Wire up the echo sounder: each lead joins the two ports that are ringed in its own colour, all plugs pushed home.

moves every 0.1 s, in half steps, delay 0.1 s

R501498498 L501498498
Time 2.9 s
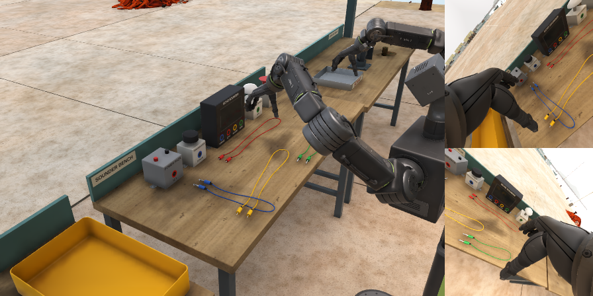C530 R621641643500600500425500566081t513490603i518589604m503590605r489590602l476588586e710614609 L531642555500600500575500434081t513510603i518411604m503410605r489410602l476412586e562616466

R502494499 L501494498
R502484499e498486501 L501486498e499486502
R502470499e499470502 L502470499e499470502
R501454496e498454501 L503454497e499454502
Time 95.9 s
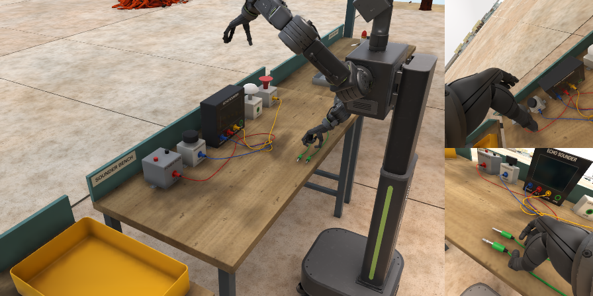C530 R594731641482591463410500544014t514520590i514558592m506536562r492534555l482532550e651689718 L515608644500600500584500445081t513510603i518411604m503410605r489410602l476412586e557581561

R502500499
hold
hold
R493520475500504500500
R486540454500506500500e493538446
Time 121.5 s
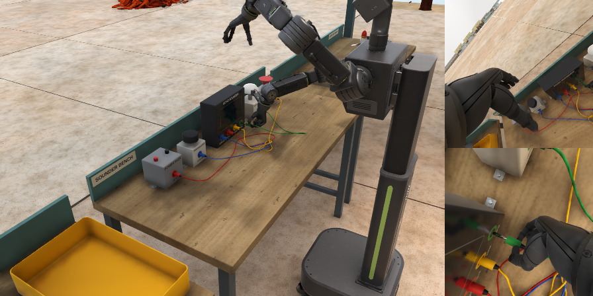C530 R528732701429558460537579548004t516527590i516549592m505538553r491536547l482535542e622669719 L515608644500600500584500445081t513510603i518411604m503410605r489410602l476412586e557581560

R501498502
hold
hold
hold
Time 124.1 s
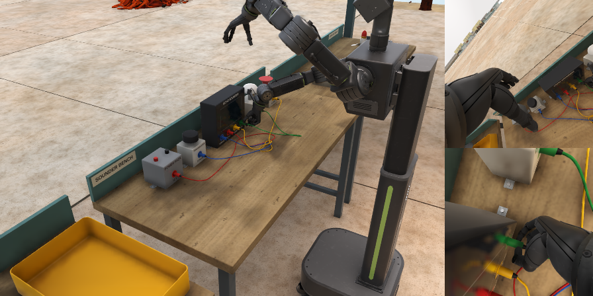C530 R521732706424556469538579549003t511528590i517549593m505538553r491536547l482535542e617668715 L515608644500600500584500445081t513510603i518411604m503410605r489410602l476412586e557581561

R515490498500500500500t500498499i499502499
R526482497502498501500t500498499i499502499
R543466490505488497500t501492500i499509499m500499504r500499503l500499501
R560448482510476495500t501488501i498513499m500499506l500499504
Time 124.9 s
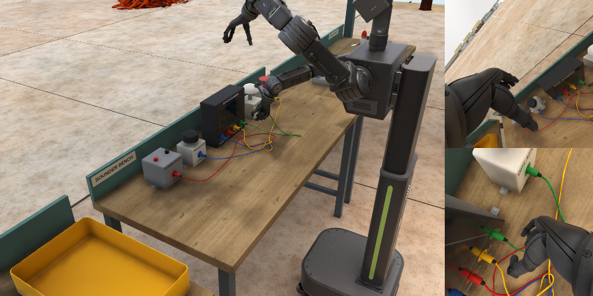C530 R535720703432562461531572562030t512510591i513568592m505536559r491534552l482533547e627662727 L515608644500600500584500445081t513510603i518411604m503410605r489410602l476412586e557581560

R623406486526446491500r500500502e571422563
R621408486527446493500l500500501e565406555
R608418488524448495500e559394547
R589432489522456496500e549404533
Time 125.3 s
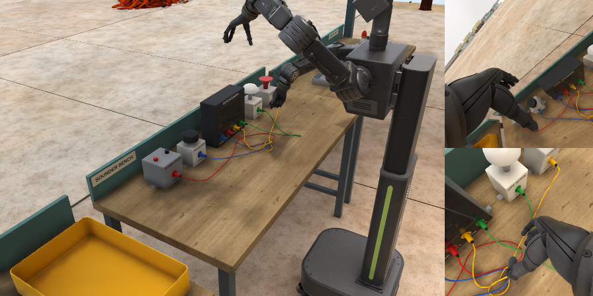C530 R555705700449572453513560579033t513508592i513570593m505536562r492534555l482532550e640650739 L515608644500600500584500445081t513510603i518411604m503410605r489410602l476412586e557581560

R557458492514470496500e527436516
R529478494e514466508
hold
hold
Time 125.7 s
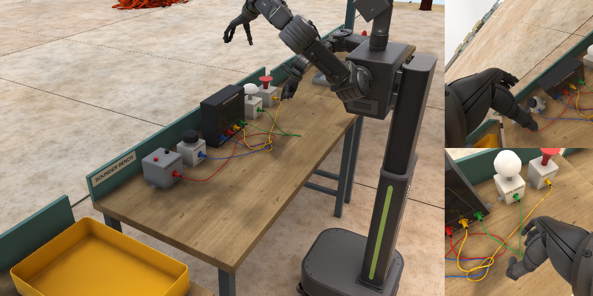C530 R567696699460578452497552586033t513508592i513570593m505536562r491534555l482533550e646638743 L515608644500600500584500445081t513510603i518411604m503410605r489410602l476412586e557581561

hold
hold
hold
hold
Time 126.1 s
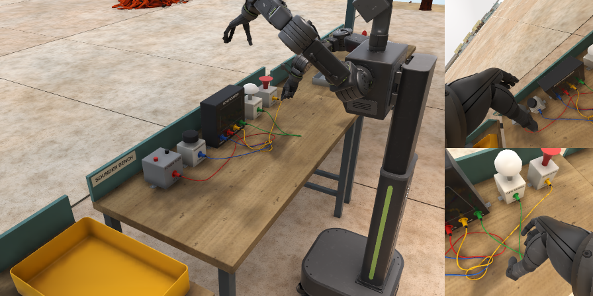C530 R567696699460578451497552585033t513508592i513570593m505536562r491534555l482533550e646637743 L515608644500600500584500445081t513510603i518411604m503410605r489410602l476412586e557581561

R501498498
hold
hold
hold
hold
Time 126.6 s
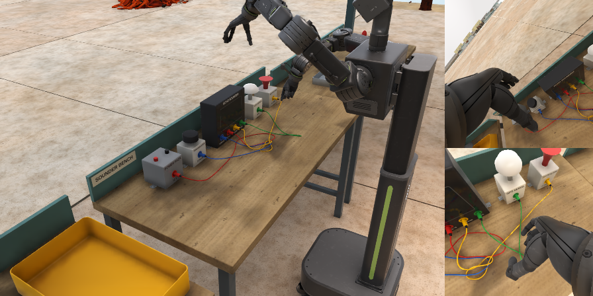C530 R567696699461578451497552585033t513508592i513570593m505536562r491534555l482533550e646637743 L515608644500600500584500445081t513510603i518411604m503410605r489410602l476412586e557581561

hold
hold
hold
hold
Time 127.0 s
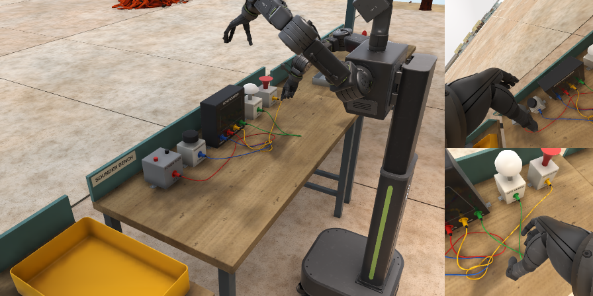C530 R567696699461578451497552585033t513508592i513570593m505536562r491534555l482533550e646637743 L515608644500600500584500445081t513510603i518411604m503410605r489410602l476412586e557581561

hold
hold
hold
hold
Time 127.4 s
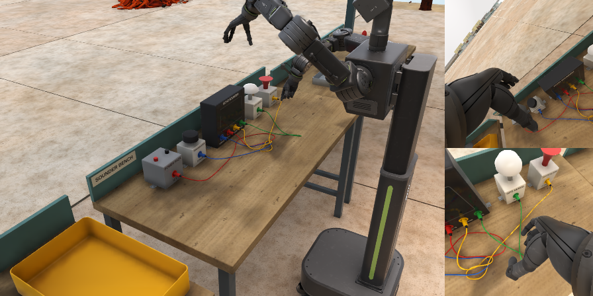C530 R567696699461578451497552585033t513508592i513570593m505536562r491534555l482533550e646637743 L515608644500600500584500445081t513510603i518411604m503410605r489410602l476412586e557581561

done
